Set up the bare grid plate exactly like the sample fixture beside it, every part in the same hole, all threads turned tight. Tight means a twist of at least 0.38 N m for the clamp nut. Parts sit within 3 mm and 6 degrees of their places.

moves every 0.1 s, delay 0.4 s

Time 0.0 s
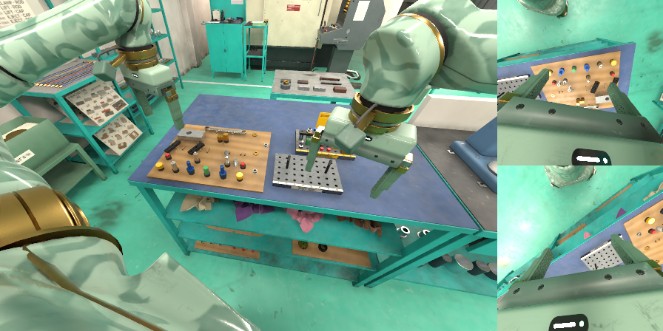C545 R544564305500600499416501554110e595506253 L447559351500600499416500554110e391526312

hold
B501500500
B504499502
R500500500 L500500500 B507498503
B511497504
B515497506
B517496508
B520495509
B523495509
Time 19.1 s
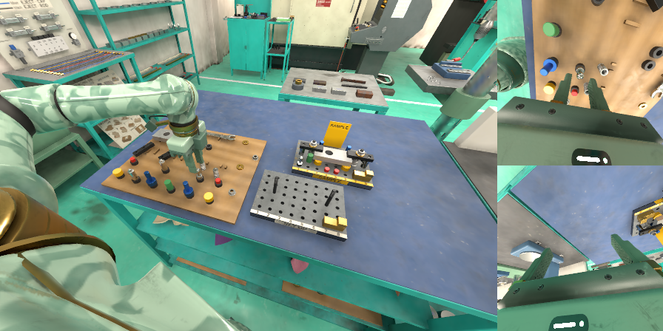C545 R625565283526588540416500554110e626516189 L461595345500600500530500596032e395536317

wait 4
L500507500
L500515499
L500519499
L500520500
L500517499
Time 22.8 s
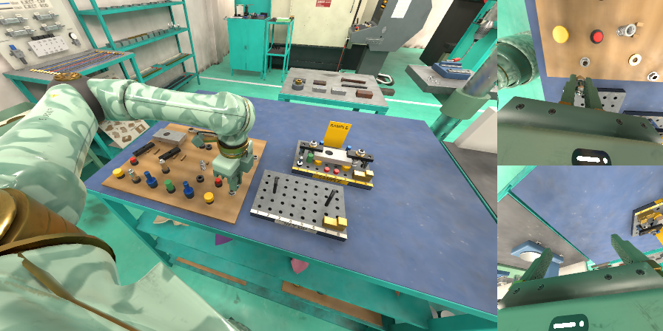C545 R625565283526588540416500554110e626516189 L497597325499600501548500588017e426536335

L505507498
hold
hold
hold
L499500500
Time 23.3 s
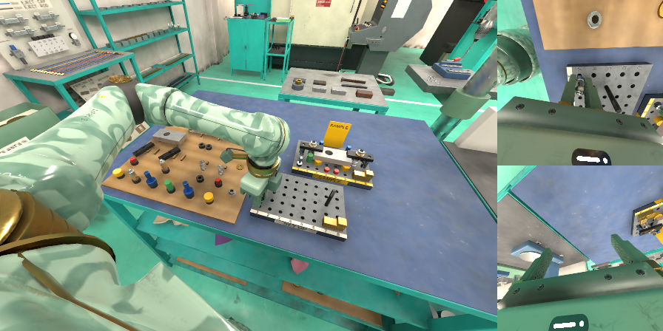C545 R625565283526588540416500554110e626516189 L508602319500600501553499585017e439539338

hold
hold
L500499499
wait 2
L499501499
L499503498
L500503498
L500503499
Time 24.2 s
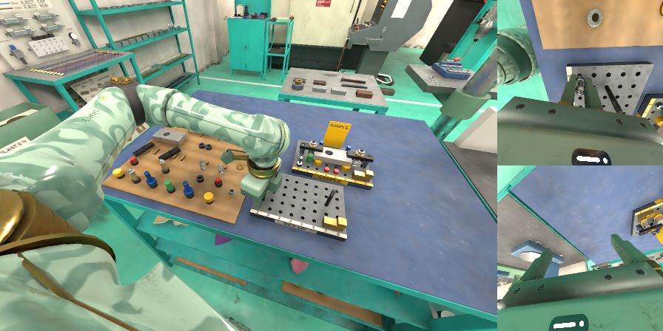C545 R625565283526588540416500554110e626516189 L508602319500600501553499585017e439539338

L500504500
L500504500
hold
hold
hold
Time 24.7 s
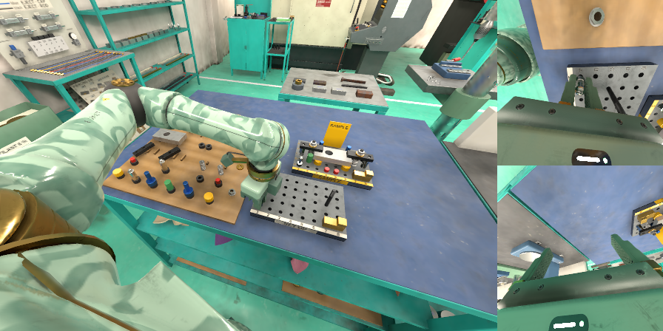C545 R625565283526588540416500554110e626516189 L508604319500600501553499585017e439540338

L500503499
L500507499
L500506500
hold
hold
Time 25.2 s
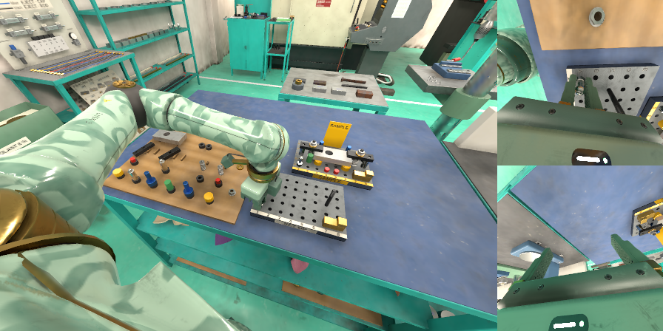C545 R625565283526588540416500554110e626516189 L508606318500600501553499585017e440541338

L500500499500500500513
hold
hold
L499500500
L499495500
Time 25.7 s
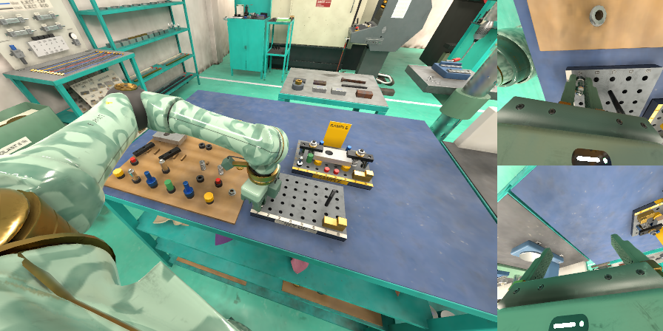C545 R625565283526588540416500554110e626516189 L508607318500600501553499585030e440542337

L500486500
L499475500
L497466501
L488469508
L474482518
L464494524
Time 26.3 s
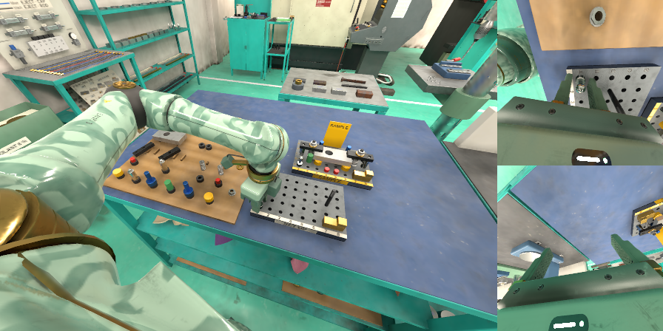C545 R625565283526588540416500554110e626516189 L508603318500600501554499584030e439538338

L461500526
L461501526
L461501526
L465506523499500501500
L472514519
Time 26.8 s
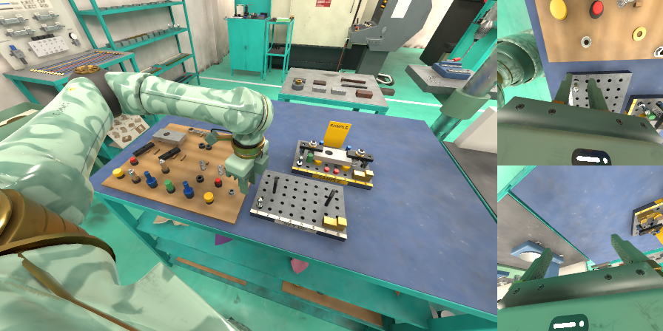C545 R625565283526588540416500554110e626516189 L496593327500600501554499584030e422534333

L482517513
L492517506501500500500
L498512501
hold
hold
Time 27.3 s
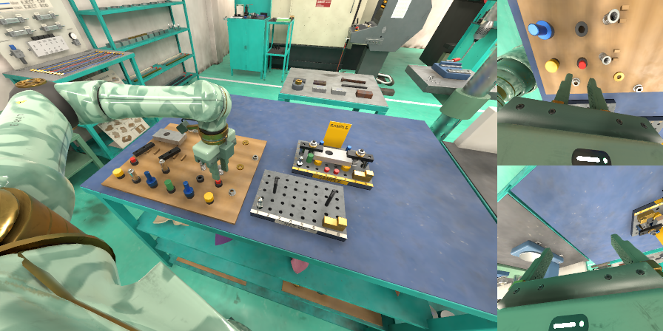C545 R625565283526588540416500554110e626516189 L478597339500600499554501584030e407538326

hold
hold
L500500500
hold
hold
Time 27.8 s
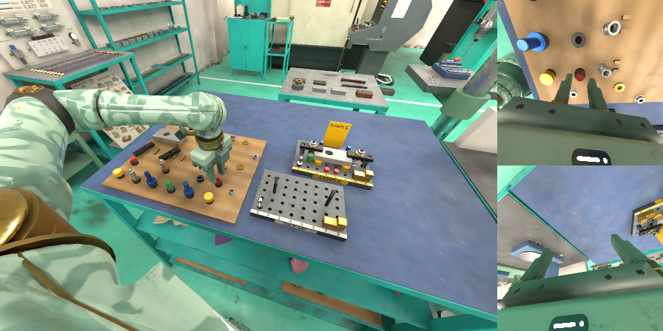C545 R625565283526588540416500554110e626516189 L477601340500600500554500584030e406539326

hold
L499505499
L499511499
L500512500
L500509500
L500505499
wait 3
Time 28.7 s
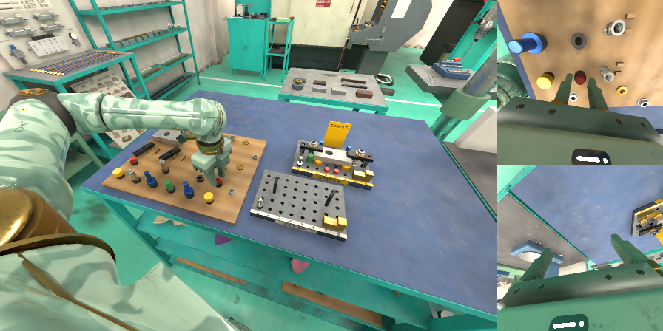C545 R625565283526588540416500554110e626516189 L477606340500600500554500584030e407540326

L500499500500500500470
hold
hold
hold
hold
hold
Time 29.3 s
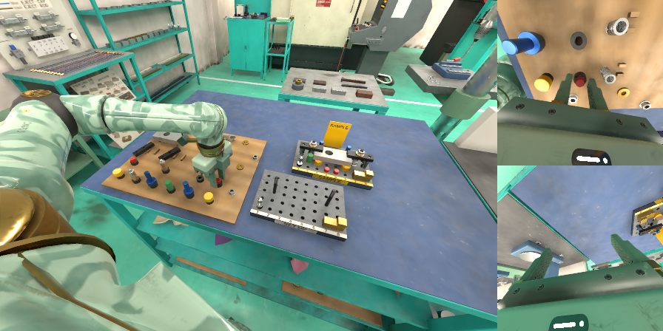C545 R625565283526588540416500554110e626516189 L477606340500600500554500584015e407541326

L499489499
L500477499
L506466497
L514462493
L531477484
L547495476e543492522
L554504472
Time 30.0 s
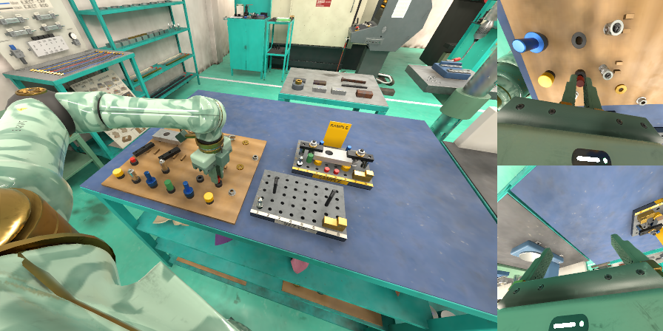C545 R625565283526588540416500554110e626516189 L477600340500600500554500584015e407538326

L555505471
L555506471
L555506471
L554506472
L553506472
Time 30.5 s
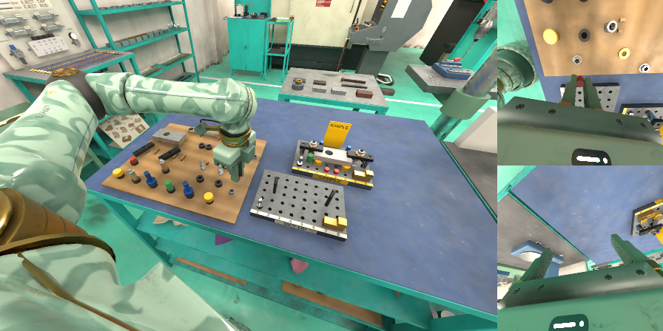C545 R625565283526588540416500554110e626515189 L498593329499600500554500584015e431534336

L546508476
L537510481500500499500
L522514488
L510515494
L503510499
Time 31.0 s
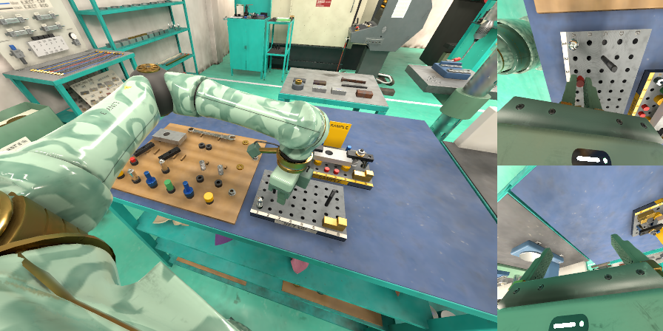C545 R625565283526588540416500554110e626515189 L530597313499600500554500584015e463534337

hold
hold
hold
hold
hold
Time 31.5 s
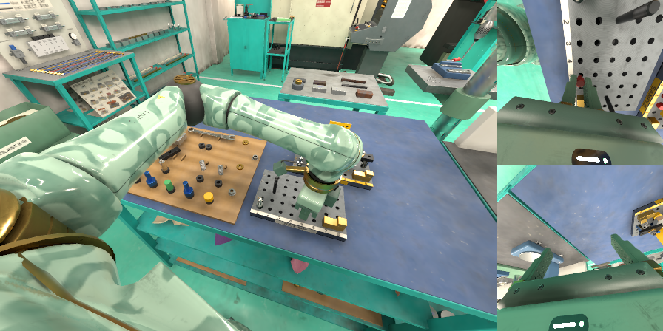C545 R625565283526588540416500554110e626515189 L537602309500600500554500584015e470538335

hold
L499501500
L499503500
L500504500
L500504500
L500504500
L499503500
L499502499
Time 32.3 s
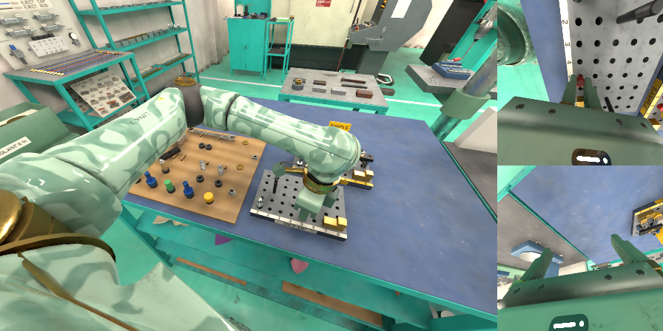C545 R625565283526588540416500554110e626516189 L537604310500600500554500584015e470539335

hold
hold
hold
L500504500
L500507500
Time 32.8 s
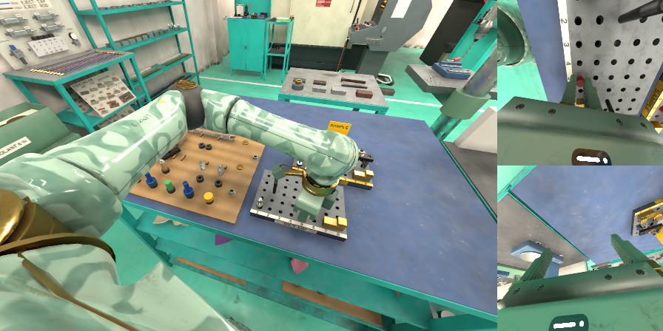C545 R625565283526588540416500554110e626516189 L537605310500600500554500584015e470540335

L500505500
hold
hold
L499500499500500500516
hold
hold
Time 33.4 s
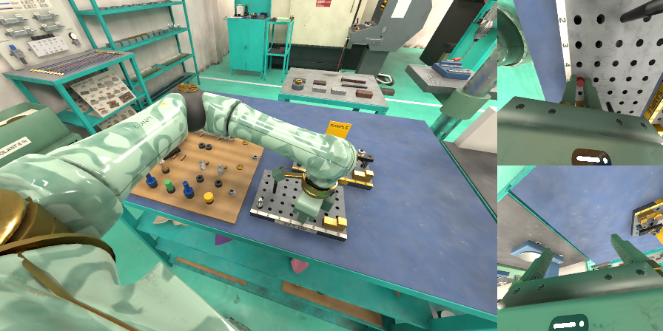C545 R625565283526588540416500554110e626516189 L537607310500600500554500584015e470541335

L500499500
L500493500
L499483500
L490474503
L476469509
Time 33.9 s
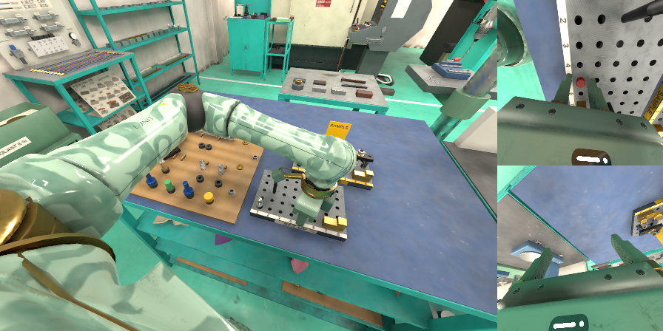C545 R625565283526588540416500554110e626516189 L536607310500600500554500584031e470541335

L461473516
L448483521
L441492523
L439497523
L439499523
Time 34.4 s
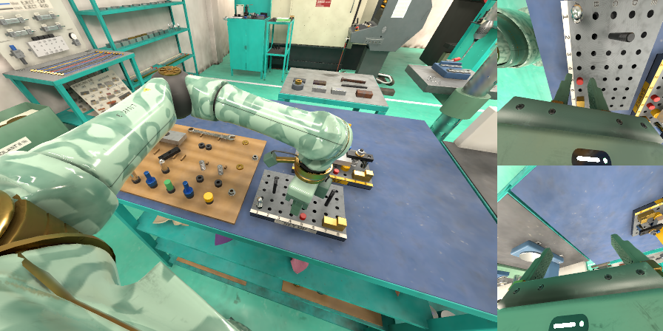C545 R625565283526588540416500554110e626516189 L527595314500600500554500584031e459532338

L439500524
L438500524
L438500524
L438500524
L438500523
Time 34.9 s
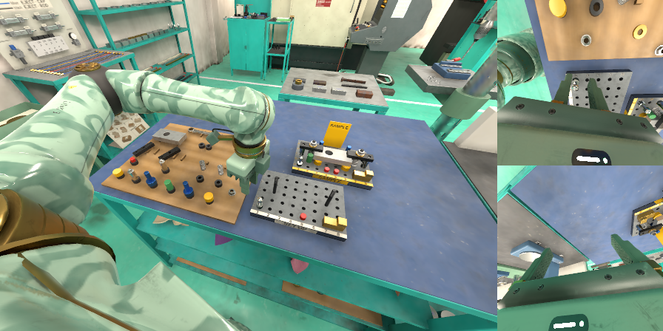C545 R625565283526588540416500554110e626516189 L491592328501600500554500584031e423533334

L439500523
L438500524
L438500524
L439500524
L439500524
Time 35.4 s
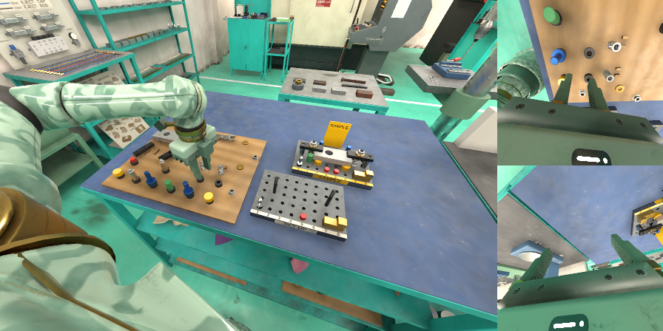C545 R625565283526588540416500554110e626516189 L461592340501600500554500584031e393536315

L438500524
L438501523e488503481
L439502523e493505488
L444506522
L452513518
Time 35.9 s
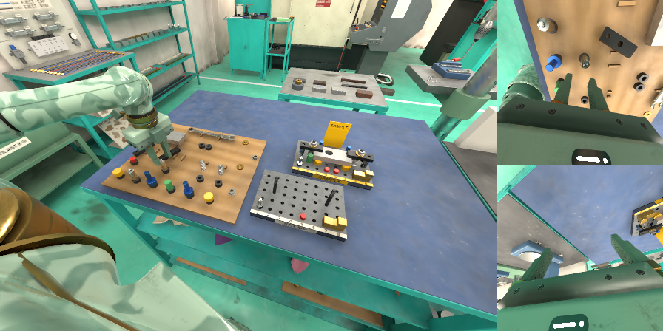C545 R625565283526588540416500554110e626516189 L428592353500600500554500584031e381536299

L466517512
L480517507
L491513503
L497507501
L499501500
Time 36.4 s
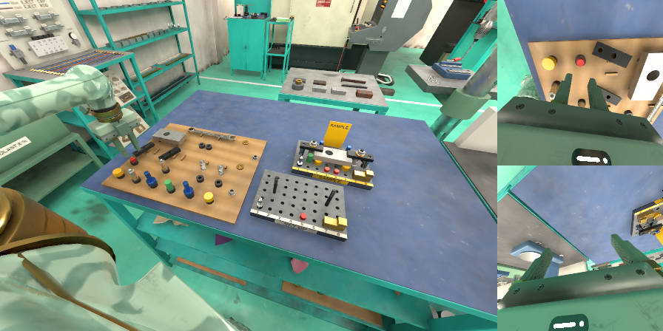C545 R625565283526588540416500554110e626516189 L401597363500600500554500584031e379537295

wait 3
L500500500
hold
hold
L500506500
L500512500
L500512500
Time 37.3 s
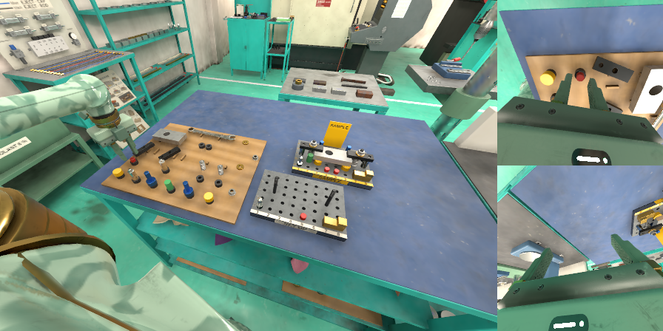C545 R625565283526588540416500554110e626516189 L399601364500600500554500584031e379537296

L500509500
L500504499
L500501499
hold
hold
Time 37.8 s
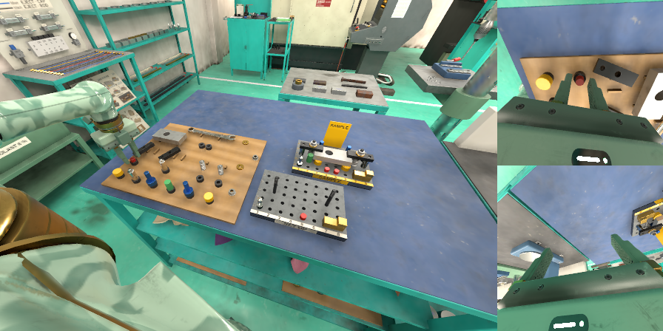C545 R625565283526588540416500554110e626516189 L399606364499600500554500584031e379537296

L500499500500500500469
hold
hold
hold
hold
hold
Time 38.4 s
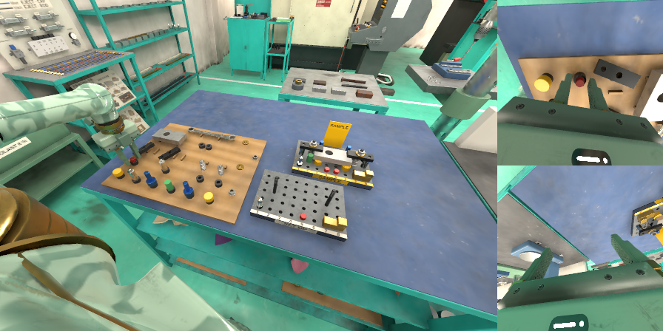C545 R625565283526588540416500554110e626516189 L399606364500600500554500584015e379537296

L500488499
L501475499
L507464496
L517459493e499500499
L534468486e501501501
L550482480
L558494477
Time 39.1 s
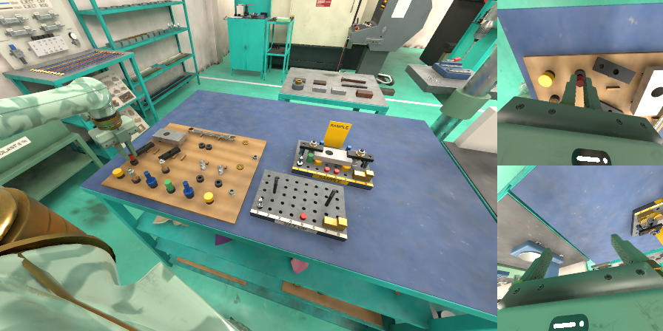C545 R625565283526588540416500554110e626515189 L400599364500600501554500584015e379536295

L561500476
L562503475
L562503475
L562503475
L561503475
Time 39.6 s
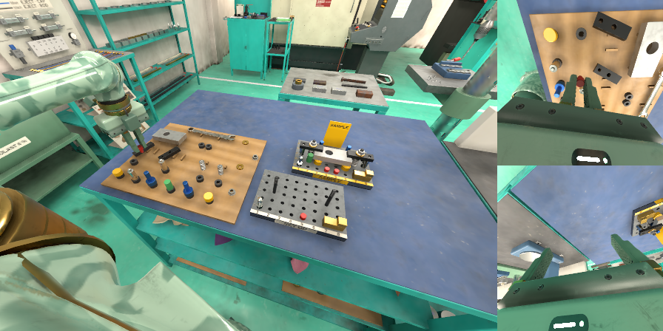C545 R625565283526588540416500554110e626515189 L423587355499600501554500584015e380536298

L561503474e531499536
L561502474e537497537
L562502475e544497538
L561503475e551498536
L561502475
